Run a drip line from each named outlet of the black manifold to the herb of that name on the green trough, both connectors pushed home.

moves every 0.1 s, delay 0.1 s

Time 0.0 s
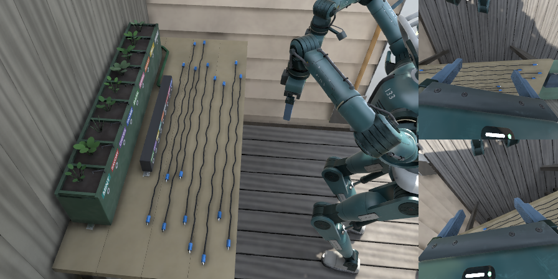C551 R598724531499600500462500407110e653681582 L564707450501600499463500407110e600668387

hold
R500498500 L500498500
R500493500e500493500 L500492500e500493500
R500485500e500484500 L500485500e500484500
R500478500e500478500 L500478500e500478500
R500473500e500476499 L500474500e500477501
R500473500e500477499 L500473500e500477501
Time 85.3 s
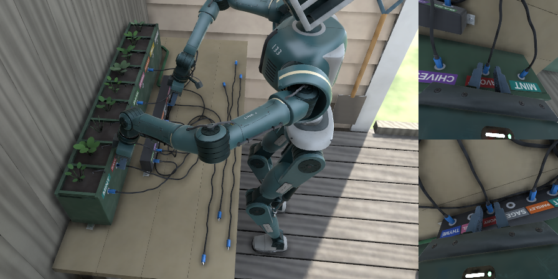C551 R459778531469595493487489401026e511690591 L427755429471595492493490401026e503684394

R524482507501515501500 L530488477501484502500e522490475
R527486509502518500500 L532495472501482501500
R527490511502520499500 L531503469501481500500
R527495514501520499500e505493507 L531510467502480499500
R526498517501520499500e506497508 L530515467502480500500
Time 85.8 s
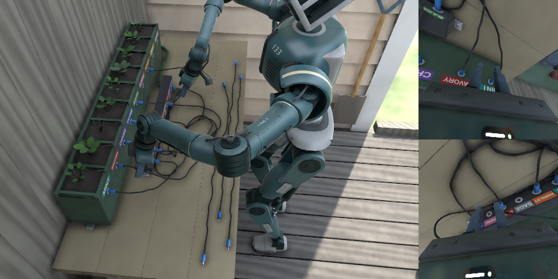C551 R472770536468595505459491409026e514685596 L442752416471595485523491403026e514681381

R526501519501520499500e507500510 L530517468501480500500
R527503521502521499500 L531517468501480500500
R526503521502520499500 L530516468501480500500
R526503520501520498500 L530517467501480501500
R526503520501520498500 L530516468501480501500
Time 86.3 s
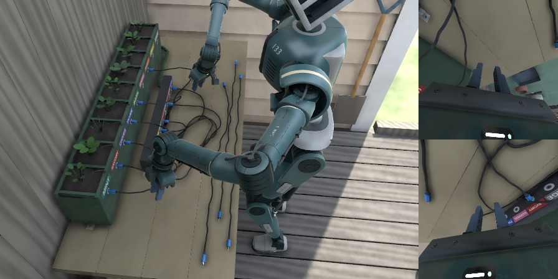C551 R485771546474595518429494430026e518685601 L458760399478595478556494418026e528684371

R526503520501520499500 L530516468501480501500
R527503520501520499500 L530517467501479500500
R526502520501520499500 L530516468501480501500
R525503519501520498500 L530516469501480501500
R525504519501520498500 L531516468501480501500
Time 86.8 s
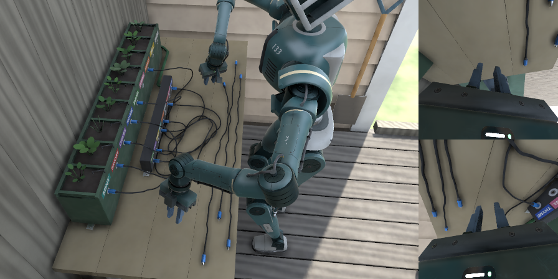C551 R499772557484595527409496459026e523687607 L474768383485595473582497443026e542688365

R523506517501520498500 L529516469501480501500
R522507517500520499500e512503510 L528515470500480501500
R520508516500520499500 L526514472500480501500
R519507515500519499500 L524513474500481501500
R517507513500516498500 L521511478500484501500
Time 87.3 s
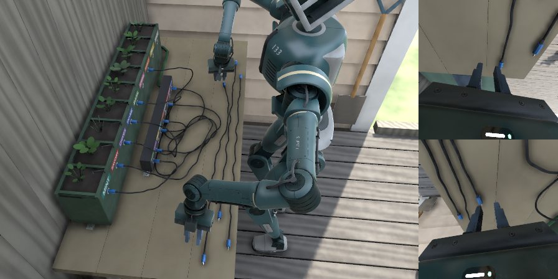C551 R510776566497595531400498494026e530689613 L488776367494595470597499476026e555690362

R512505509500512499500 L515508484500488501500
R507504506501507499500 L509505490500493500500
R503502503501504499500 L504503495500496500500
hold
hold
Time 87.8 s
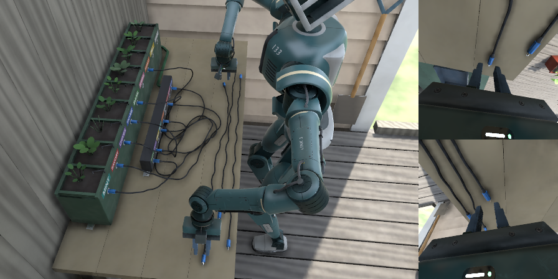C551 R514778570503595531401500510026e534691616 L494779361498595469600500492026e559690362

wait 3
R500501500499498500497 L501503500
R500503499499496500497 L502507500500501500500
R501507497500491500500 L503513499
R500510496500487500500 L503517499500501500500
R500513496500486500500 L502517499
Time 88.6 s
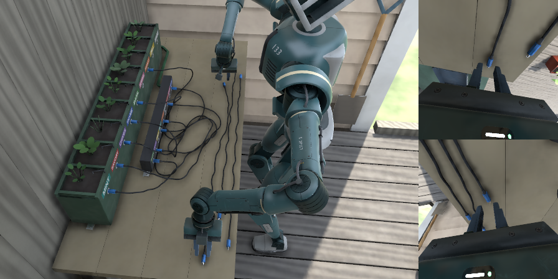C551 R515779569501595531400500504023e534692616 L495782361497595469600500491026e558690362

R500514497500488500500 L501514500
R501514497500492500500e500513499 L500509501
R500513499e502515499 L500506500500500500474
R500510500
R499506500
